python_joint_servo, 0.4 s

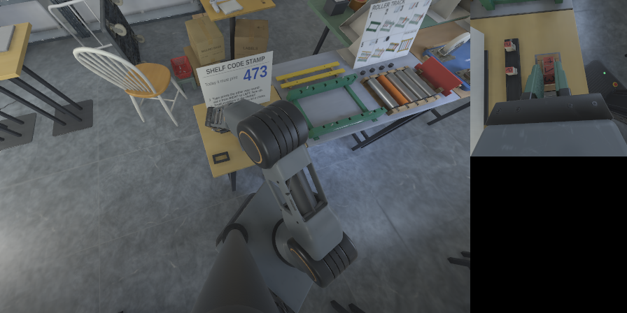R joints -72 47 93 128 -76 131, 329 377 933, 63 -52 -58, -54 -83 15, 21. Torso joints 522. Base. Camera -16 202 1525, 29 23 -93, 62 -78 0
arm.servo_j([-1.265, 0.816, 1.624, 2.243, -1.325, 2.294])
arm.gripper.move(0.021)
torso.move(0.522)
base.move(0.000, 0.000, 0.000)

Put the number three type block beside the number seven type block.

arm.servo_j([-1.261, 0.839, 1.619, 2.228, -1.308, 2.320])
arm.gripper.move(0.012)
